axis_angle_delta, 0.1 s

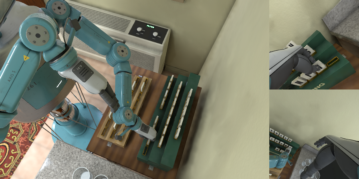R 466 38 636, 0 0 -100, 100 0 0, 96, tips 15 -12 123, 21 106 124, 4 106 125. L 600 128 150, 12 4 -99, -94 -32 -12, 0, tips 16 -38 125, 16 -57 125, 7 -45 63. Base. Camera 699 -92 1148, -28 35 -89, 80 60 -2

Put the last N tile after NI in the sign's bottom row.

left position: 0.0 0.0 0.0; thumb: 0.0 0.1 0.0; index: 0.0 -0.2 0.0; middle: 0.0 0.0 0.0
base: 0.0 0.0 0.0
